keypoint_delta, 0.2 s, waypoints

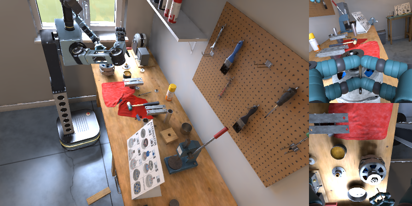R -124 964 1382, 0 100 0, -95 0 -32, 112, tips 18 -87 118, 19 89 117, -19 89 117, -19 -88 118. L -300 1114 1593, 44 6 -90, -88 22 -41, 0, tips 19 7 108, 19 -7 108, -19 -6 108, -19 6 108. Base. Camera 1281, 14 72 68, 98 -19 0

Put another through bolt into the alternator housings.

R500501500500499502502500498t500498499i500500500m500500500r500498498 L468514452547484525549492539t500492495i500510492m500510492r500490491 B500500499
